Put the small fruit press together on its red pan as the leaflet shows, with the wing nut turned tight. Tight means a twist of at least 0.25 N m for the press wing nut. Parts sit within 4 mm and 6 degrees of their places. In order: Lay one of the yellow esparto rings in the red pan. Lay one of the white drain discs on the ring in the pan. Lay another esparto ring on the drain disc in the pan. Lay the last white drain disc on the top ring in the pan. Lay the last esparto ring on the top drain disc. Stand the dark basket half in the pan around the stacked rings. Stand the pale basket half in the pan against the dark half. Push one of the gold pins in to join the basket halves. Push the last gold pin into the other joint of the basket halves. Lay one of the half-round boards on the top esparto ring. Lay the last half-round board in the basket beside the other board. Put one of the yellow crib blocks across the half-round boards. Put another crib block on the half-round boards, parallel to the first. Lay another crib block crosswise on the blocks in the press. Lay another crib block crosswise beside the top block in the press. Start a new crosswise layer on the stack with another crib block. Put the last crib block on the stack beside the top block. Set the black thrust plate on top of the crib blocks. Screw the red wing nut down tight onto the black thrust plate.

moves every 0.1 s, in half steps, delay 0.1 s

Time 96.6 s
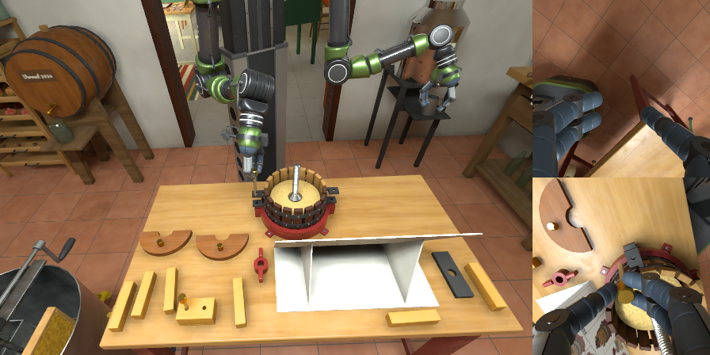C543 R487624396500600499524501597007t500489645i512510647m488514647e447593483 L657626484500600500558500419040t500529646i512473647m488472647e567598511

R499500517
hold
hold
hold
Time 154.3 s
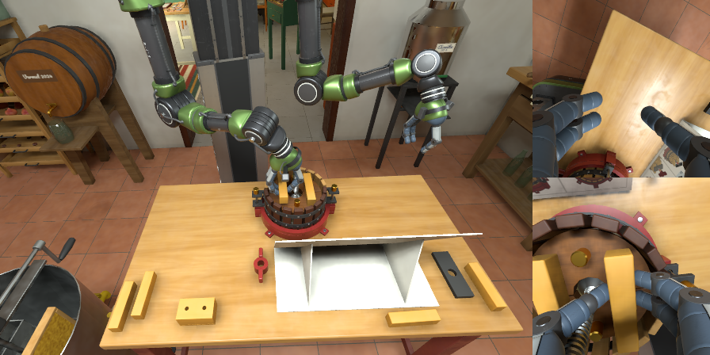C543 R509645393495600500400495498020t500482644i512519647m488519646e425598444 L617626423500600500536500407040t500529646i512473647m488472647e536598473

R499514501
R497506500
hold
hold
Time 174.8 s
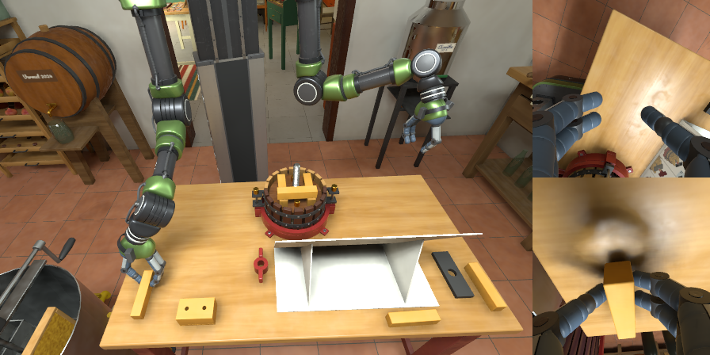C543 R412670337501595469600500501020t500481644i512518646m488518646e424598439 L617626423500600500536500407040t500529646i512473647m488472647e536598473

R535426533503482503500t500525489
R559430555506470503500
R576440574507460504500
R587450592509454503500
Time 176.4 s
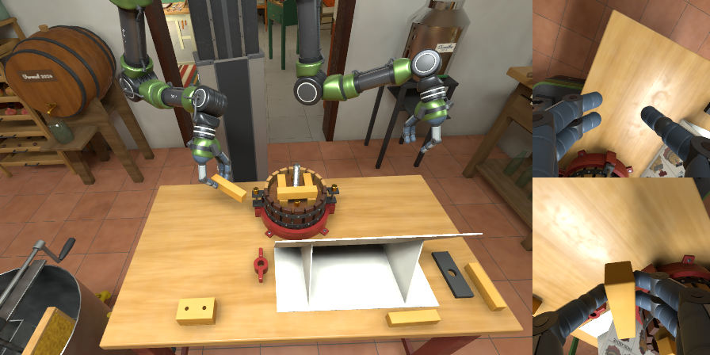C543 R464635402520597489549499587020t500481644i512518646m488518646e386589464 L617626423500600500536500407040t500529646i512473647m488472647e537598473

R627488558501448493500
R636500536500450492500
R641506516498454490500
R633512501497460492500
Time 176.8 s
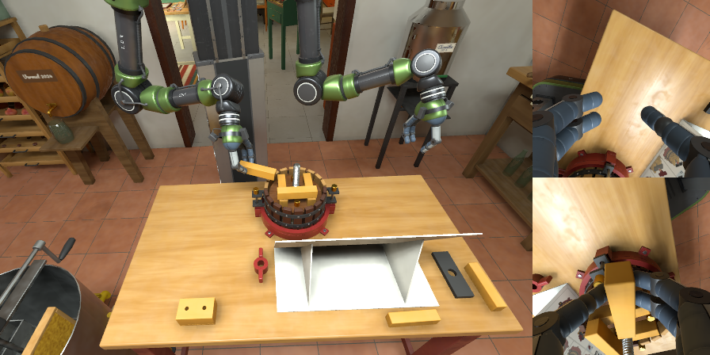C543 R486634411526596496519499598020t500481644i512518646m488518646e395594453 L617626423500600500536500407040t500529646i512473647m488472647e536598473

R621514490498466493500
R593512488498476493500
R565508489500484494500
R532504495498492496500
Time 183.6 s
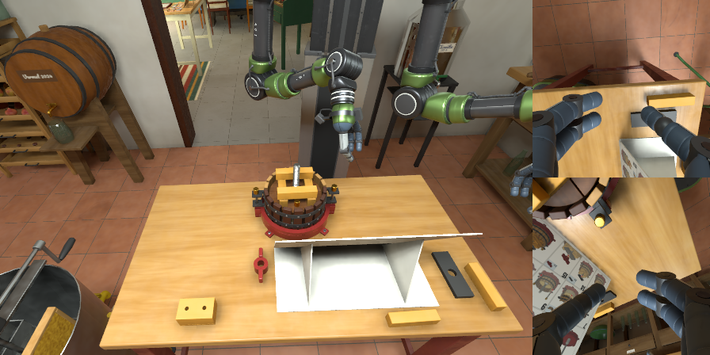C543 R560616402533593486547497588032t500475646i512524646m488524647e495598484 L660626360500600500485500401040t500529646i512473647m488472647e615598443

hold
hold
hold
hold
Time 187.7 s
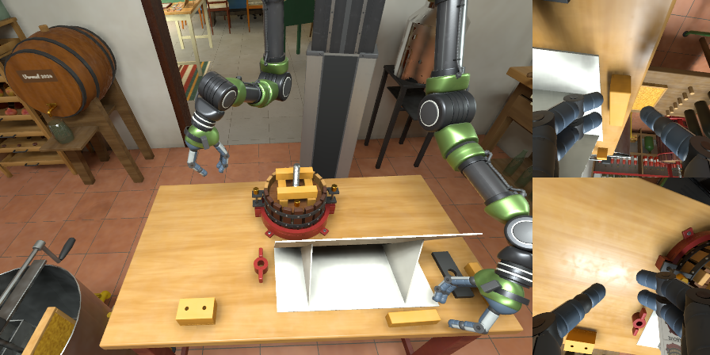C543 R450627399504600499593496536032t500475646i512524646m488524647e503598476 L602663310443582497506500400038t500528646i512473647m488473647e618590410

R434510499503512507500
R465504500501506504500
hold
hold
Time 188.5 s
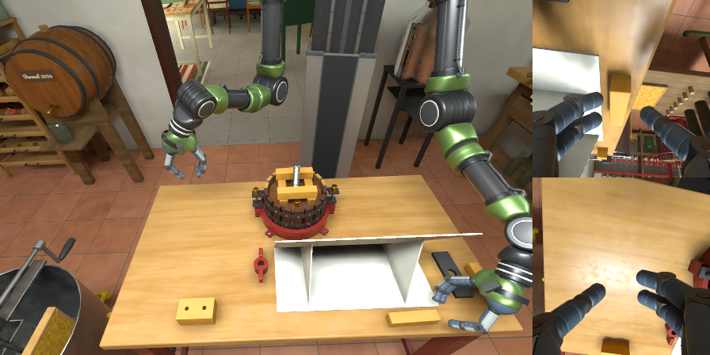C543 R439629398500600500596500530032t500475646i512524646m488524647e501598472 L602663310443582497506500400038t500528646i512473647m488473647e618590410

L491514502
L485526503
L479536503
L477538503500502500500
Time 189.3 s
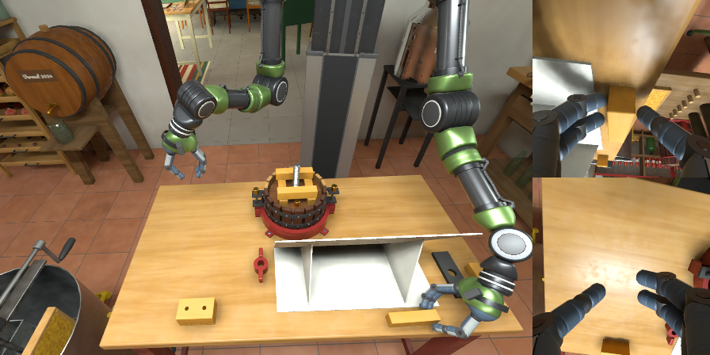C543 R439629398500600500596500530032t500475646i512524646m488524647e501598472 L596673310443582497505500400029t500524646i512478647m488477647e617588406

Lt500495500i500505500m500505500
Lt500495500i500505500m500505500
Lt500499500i500501500m500502500
Lt500489496i500509497m500507498
Lt500479490i500517493m500515494
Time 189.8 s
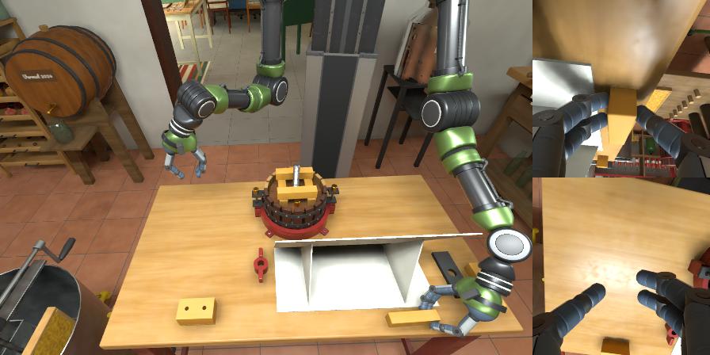C543 R439629398500600500596500530032t500475646i512524646m488524647e501598472 L596673311443582497505500400023t500521646i512480647m488480647e617587406

Lt500471485i500523490m500522490
Lt500473486
L500496500t500474487i500523490
L500492500m500522491
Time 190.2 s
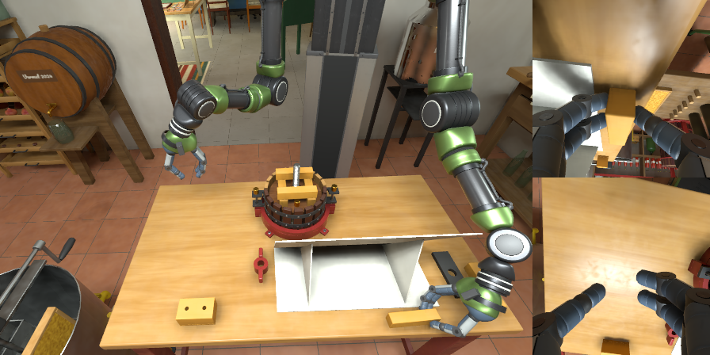C543 R439629398500600500596500530032t500475646i512524646m488524647e501598472 L596673311443582497505500400019t500518644i512481647m488481646e617587406

L502482500
L504474501500502500500
L504468499
L505468497500504500500
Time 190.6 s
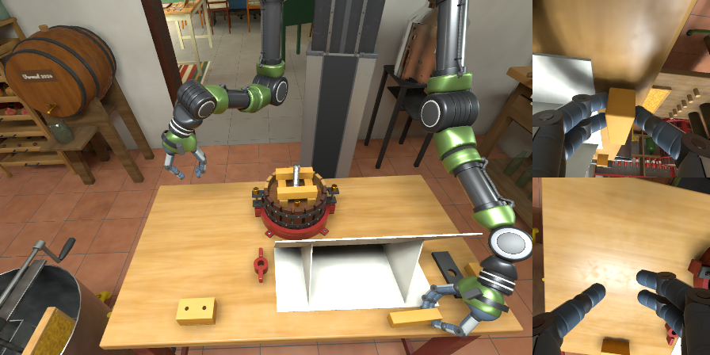C543 R439629398500600500596500530032t500475646i512524646m488524647e501598472 L597670310443582498504500400019t500518644i512481647m488481646e617588407

L503472497
L502478499
L502486500
hold
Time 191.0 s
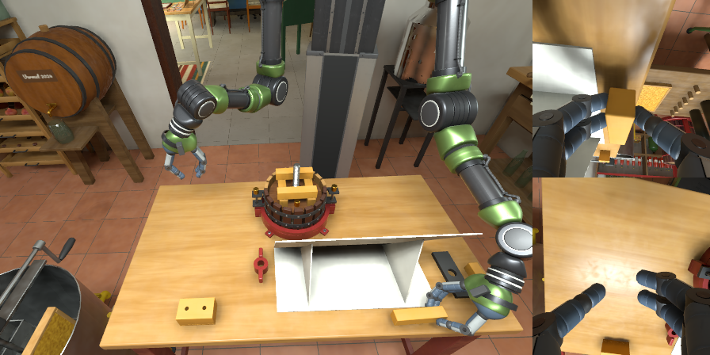C543 R439629398500600500596500530032t500475646i512524646m488524647e501598472 L597666310443582499503500400019t500518644i512481647m488481646e617589408

hold
hold
L502484499500504500500
L503464495500508500500
L507432487500516500500
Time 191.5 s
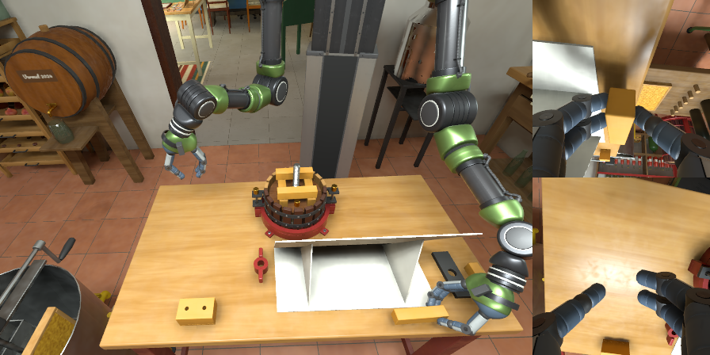C543 R439629398500600500596500530032t500475646i512524646m488524647e501598472 L598664309443582499502500400019t500518644i512481647m488481646e617588407

L510404482500522500500t500475488i500524490m500523490
L513378478500528500500
L515364479500532500500
L513356480500532500500
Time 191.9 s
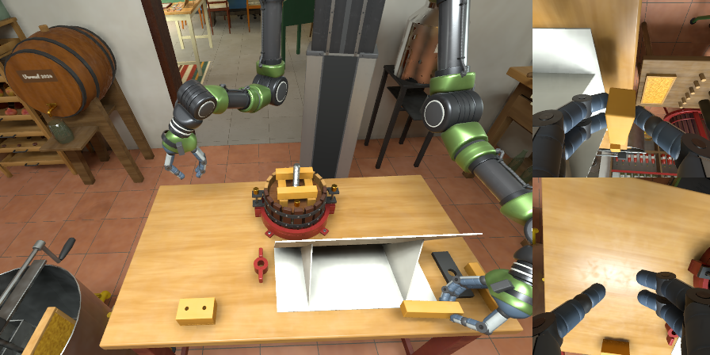C543 R439629398500600500596500530032t500475646i512524646m488524647e501598472 L599647306444582507488500401019t500518644i512481647m488481646e619586403

L510352484500532500500
L507350489502532500500
L504350493501534502500
L497356503501534502500
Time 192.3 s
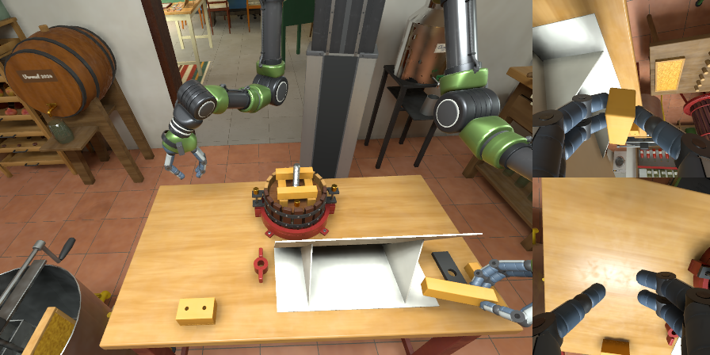C543 R439629398500600500596500530032t500475646i512524646m488524647e501598472 L601621303446583518469500405019t500518644i512481647m488481646e621579394

L488366518500536500500
L470390540500538500500
L452416565500540500500
L432452587500540500500
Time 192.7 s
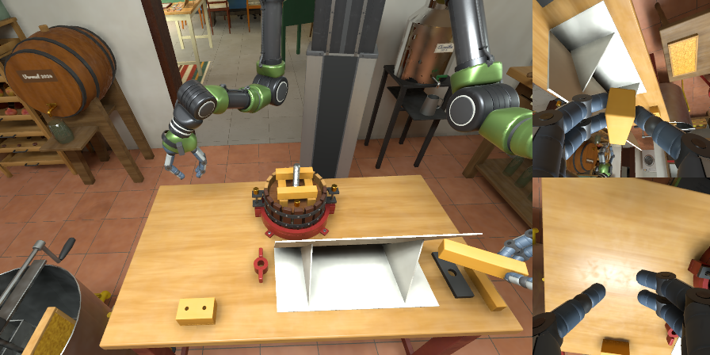C543 R439629398500600500596500530032t500475646i512524646m488524647e501598472 L599599307452583529449500414019t500518644i512481647m488481646e620576389

L418480604500540498500
L408504612499540498500
L403518615499540498500
L402530613499540498500
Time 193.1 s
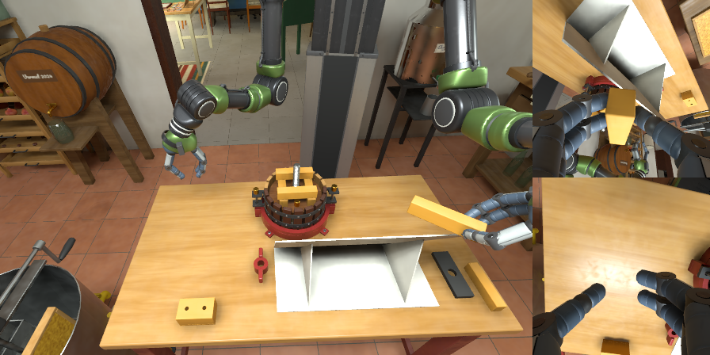C543 R439629398500600500596500530032t500475646i512524646m488524647e501598472 L585596325461584538429500429019t500518644i512481647m488481646e613583397

L400538610499540496500
L403546609501538496500
L405552607500538498500
L407556608502538499500
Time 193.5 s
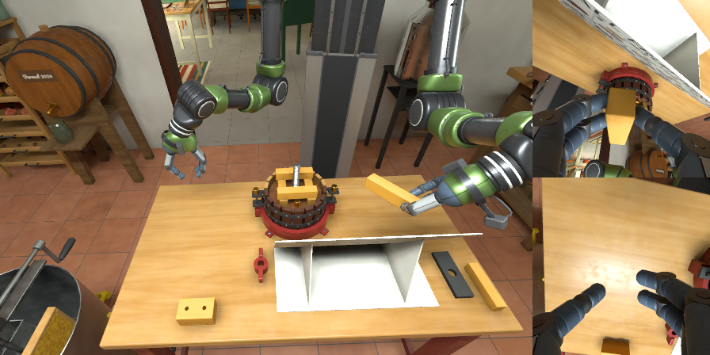C543 R438629398500600500596500530032t500475646i512524646m488524647e501598472 L567603344474585545415502448019t500518644i512481647m488481646e605589409

L407558606502538499500
L407558606504536499500t500476489
L410558604504536499500
L410556604506536501500
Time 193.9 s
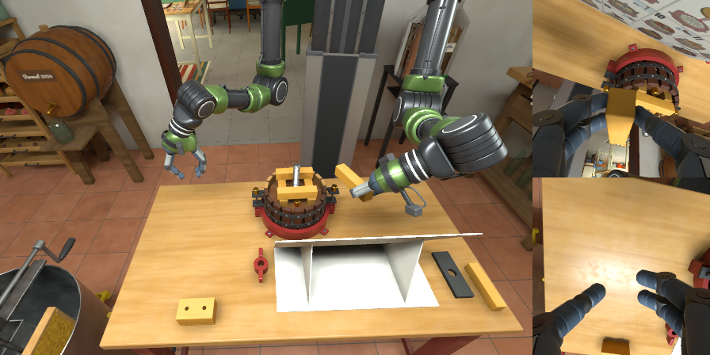C543 R438629398500600500596500530032t500475646i512524646m488524647e501598472 L551613363487585551405504470019t500518644i512481647m488481646e600593419

L410558602508536502500
L416556595508532502500
L427556586508528502500
L446546563506520501500
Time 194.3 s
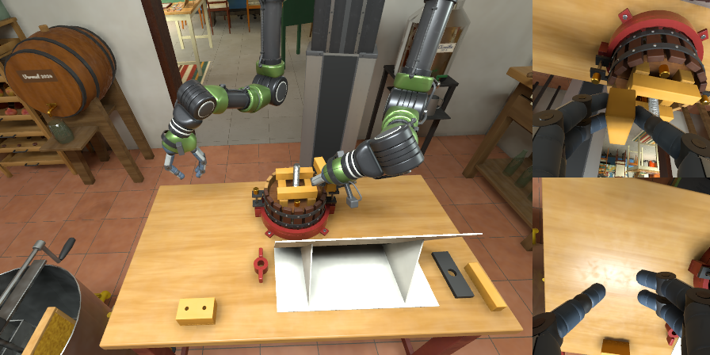C543 R438629398500600500596500530032t500475646i512524646m488524647e501598472 L535624381499583556400504491019t500518644i512481647m488481646e596594425

L466534541504512501500
L483518521501506502500
hold
hold
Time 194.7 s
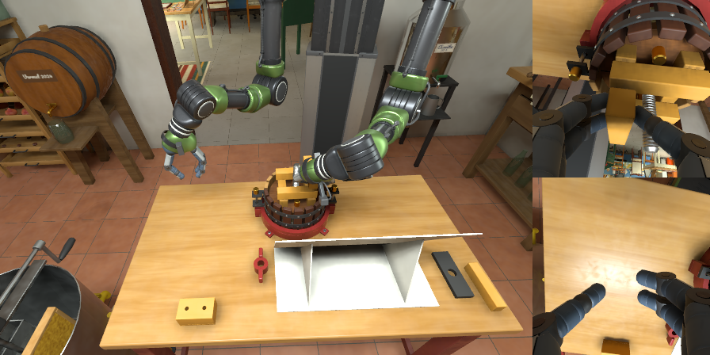C543 R438629398500600500596500530032t500475646i512524646m488524647e501598472 L529630388503581558400504499019t500518644i512481647m488481646e594594426

hold
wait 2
L504498501
hold
hold
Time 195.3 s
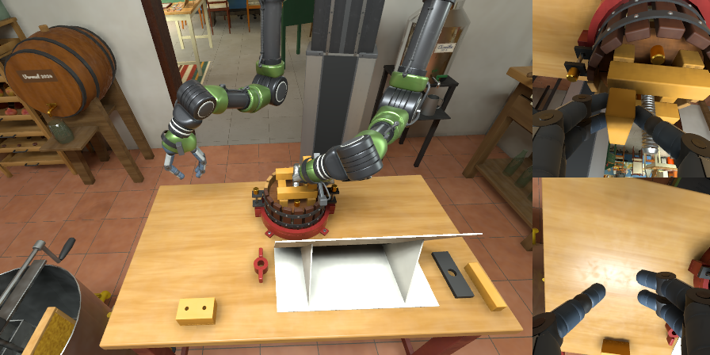C543 R438629398500600500596500530032t500475646i512524646m488524647e501598472 L529630388503582558400504499019t500518644i512481647m488481646e594594426

hold
L503502503
L503506503t500476490i500524489m500524489
L503512503
L503516503
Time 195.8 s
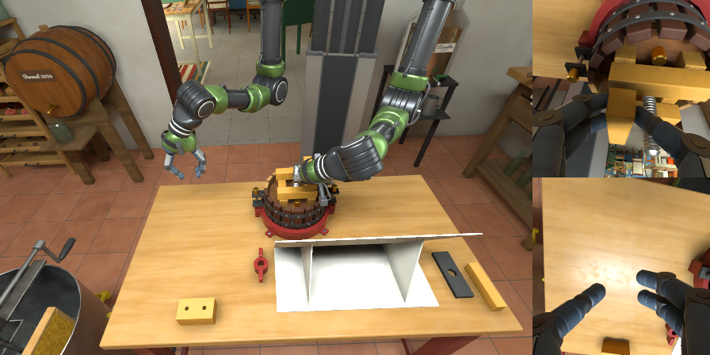C543 R438629398500600500596500530032t500475646i512524646m488524647e501598472 L530631388502582558400504499020t500518645i512482646m488482646e595594427

L503516503
L504510501
L502504500
hold
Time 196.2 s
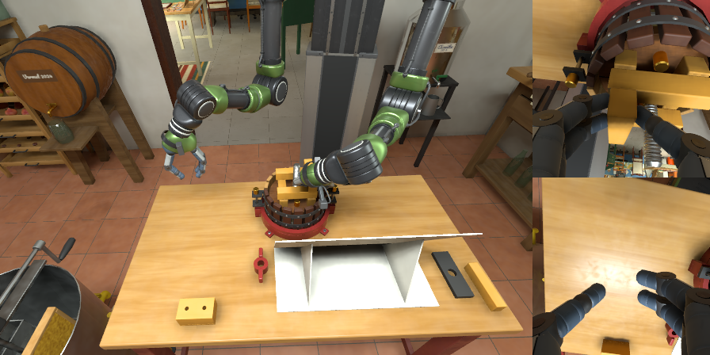C543 R438629398500600500596500530032t500475646i512524646m488524647e501598472 L530633388503581558400504499020t500519645i512482646m488482646e595594427

L501500502
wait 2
Lt500487495i500512496m500512496
Lt500500501i500501500m500501500
Lt500501500i500499500m500499500
Lt500502500i500497500m500497500
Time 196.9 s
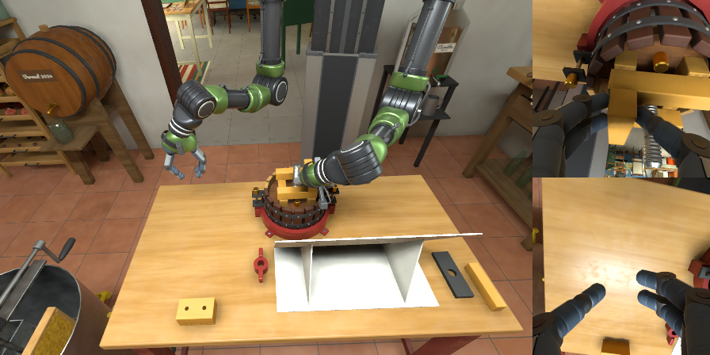C543 R438629398500600500596500530032t500475646i512524646m488524647e501598472 L530633388502581558400503499023t500521646i512481647m488480646e595594427

Lt500503499i500497499m500497499
Li500497500m500497500
Lt500503500m500498500
Li500498500
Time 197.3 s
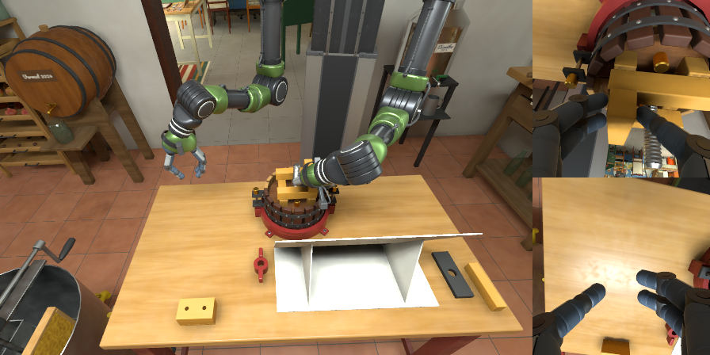C543 R438629398500600500596500530032t500475646i512524646m488524647e501598472 L530633388503581558400504499030t500524645i512477646m488477646e595594427

L502494500m500499500
L502484500i500499500
L502466500
L504442501
L515428495498500500500
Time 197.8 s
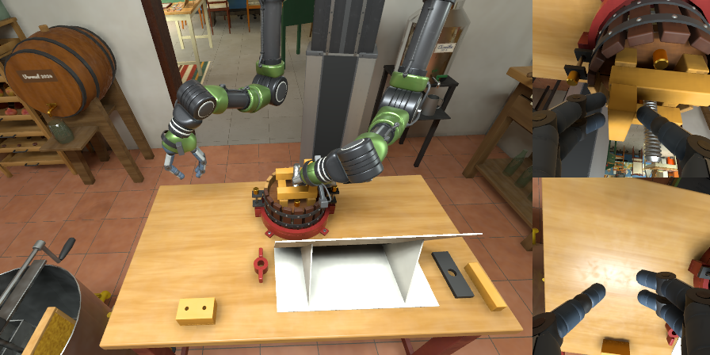C543 R438629398500600500596500530032t500475646i512524646m488524647e501598472 L530630388503582558400504499031t500525645i512476646m488476646e595594427

L536424486494500499500
L566440474490500500500
L595464461484500500500
L618490452479500501500
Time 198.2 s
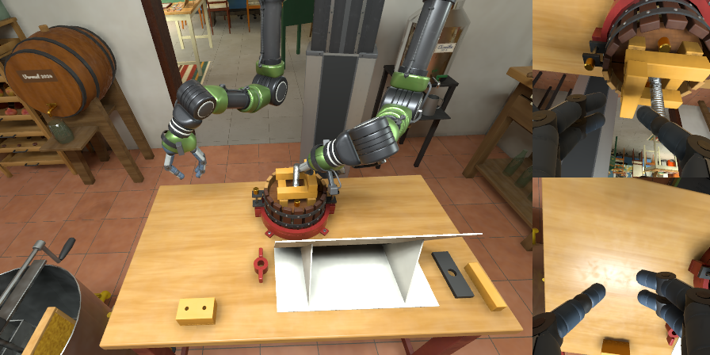C543 R438629398500600500596500530032t500475646i512524646m488524647e501598472 L537618385502584554400503499031t500525645i512476646m488476646e597595426

L632506447475500502500
L636516444468498505500
L636520444461498507500
L636522444457498506500
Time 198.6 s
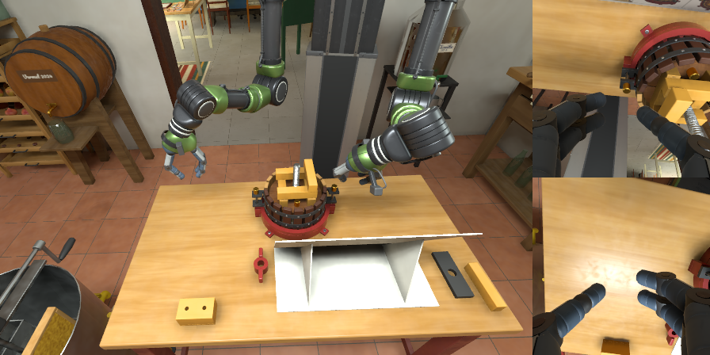C543 R438629398500600500596500530032t500475646i512524646m488524647e501598472 L560619374499592539400500497031t500525645i512476646m488476646e605597431

L636524444455498506500
L636524444454498502500
L636524444457498500500
L636524444460500495500
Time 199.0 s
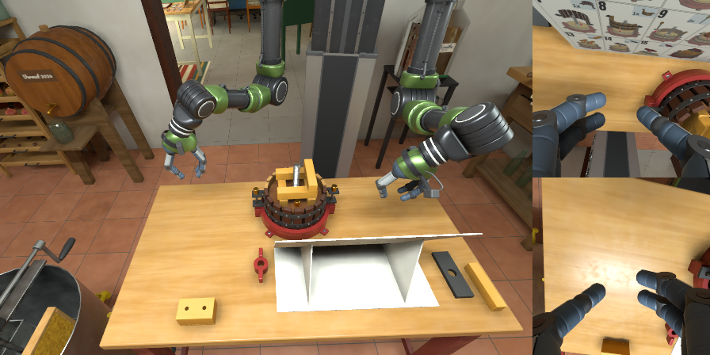C543 R438629398500600500596500530032t500475646i512524646m488524647e501598472 L584623364495599513400495496031t500525645i512476646m488476646e610598439

L636526444464500494500
L633532443474500490500
L628542444484498490500
L617560447496498491500
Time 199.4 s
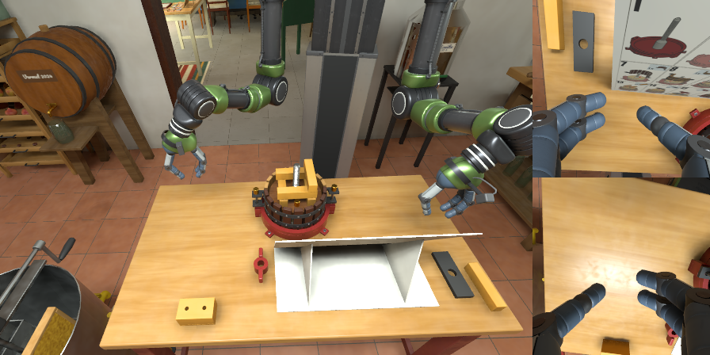C543 R438629398500600500596500530032t500475646i512524646m488524647e501598472 L608628353498600494400497496031t500525645i512476646m488476646e613598437

L606582451506498493500
L592602456512500494500
L581616461513500497500
L571620467510500500500t500504500i500496500m500496500
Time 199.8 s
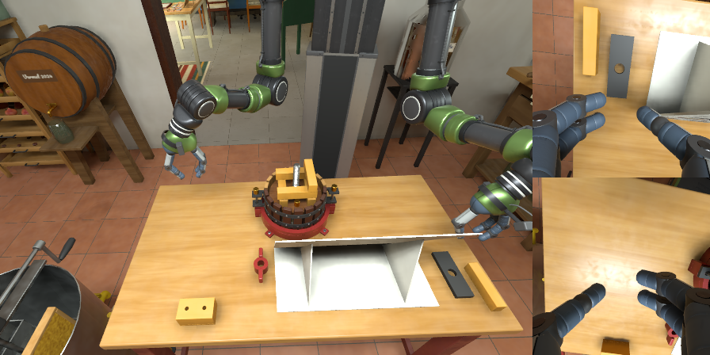C543 R438629398500600500596500530032t500475646i512524646m488524647e501598472 L627643344501600498400501496031t500525645i512476646m488476646e618595427

L566616472
L554596478
L539570484
L523542491496500499500t500501500
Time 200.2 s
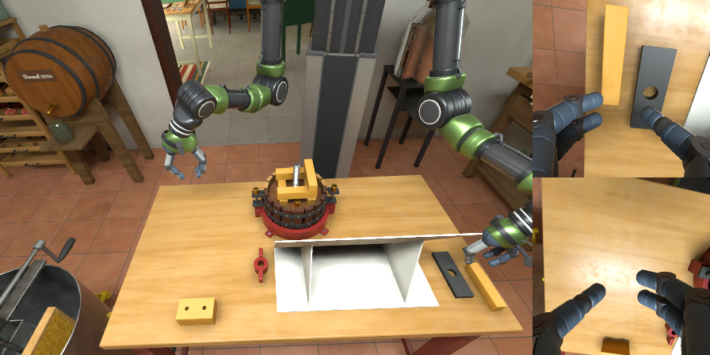C543 R439629398500600500596500530032t500475646i512524646m488524647e501598472 L638663339500600502400500495039t500528645i512473646m488473646e624592417

hold
L502506500
hold
hold
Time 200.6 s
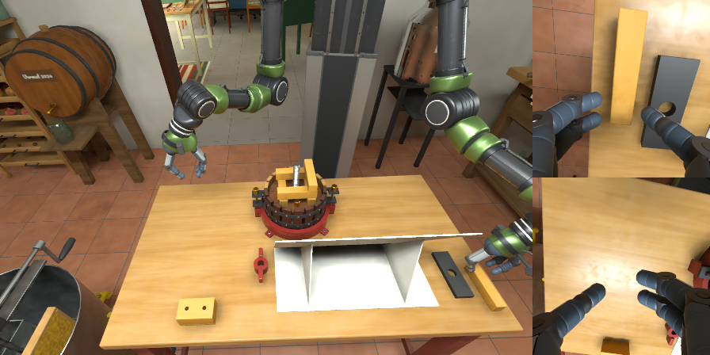C543 R439629398500600500596500530032t500475646i512524646m488524647e501598472 L640667338500600500400500495039t500529645i512472646m488473646e624591416

hold
hold
hold
L498498501
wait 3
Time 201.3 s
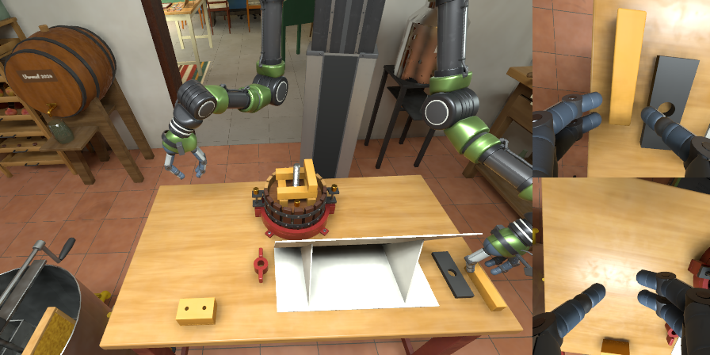C543 R439629398500600500596500530032t500475646i512524646m488524647e501598472 L639667338500600500400500495039t500529645i512472646m488473646e624591416

L500504502
L500510502
L500516502
L500520502t500496500i500504500m500503500
L502518500t500495500m500504500
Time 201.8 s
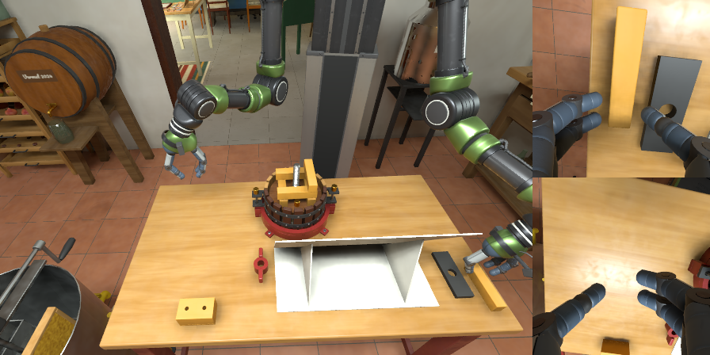C543 R439629398500600500596500530032t500475646i512524646m488524647e501598472 L639669338500600500400500495039t500529645i512472646m488473646e624591416

L502512500t500495500i500504500
Lt500495500i500504500m500504500
Lt500495500i500504500m500504500
Lt500495500i500504500m500504500
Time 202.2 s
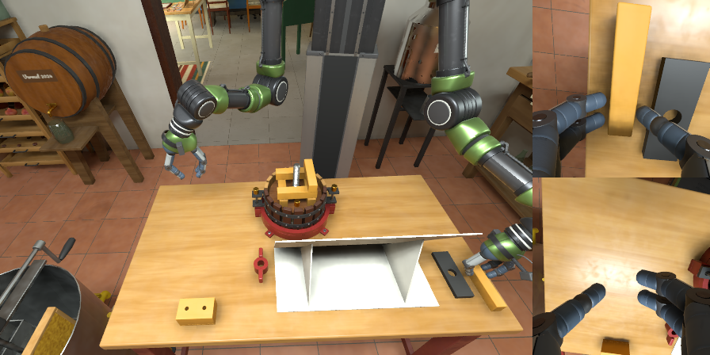C543 R439629398500600500596500530032t500475646i512524646m488524647e501598472 L640671338500600500400500495028t500523645i512478646m488477646e625591415

Lt500495500i500504500m500504500
Lt500501500i500504500m500504500
Lt500495498i500504499m500503499
L500494502t500483493i500511496m500511496
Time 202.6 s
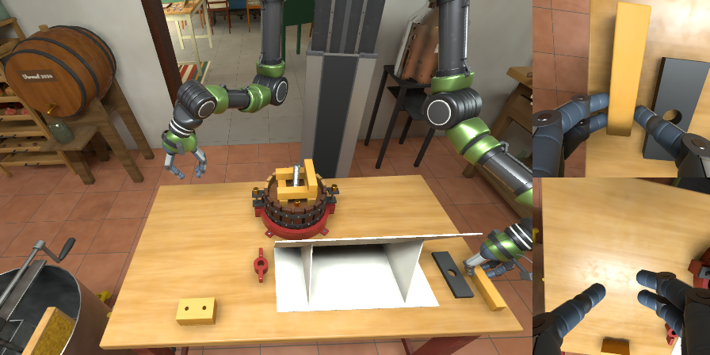C543 R439629398500600500596500530032t500475646i512524646m488524647e501598472 L640671338500600500400500495023t500521646i512481647m488480646e625591415

L497488503t500473487i500518492m500518493
L495474511t500473486i500521491m500520492
L490462524t500474487i500522491m500521491
L482448549t500475488
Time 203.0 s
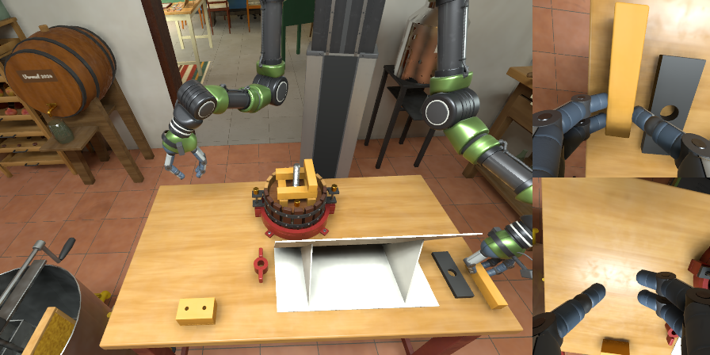C543 R439629398500600500596500530032t500475646i512524646m488524647e501598472 L639668339500600500400500495020t500517644i512481646m488480646e624592418

L470442577
L456440601
L444440614500502500500
L434440616
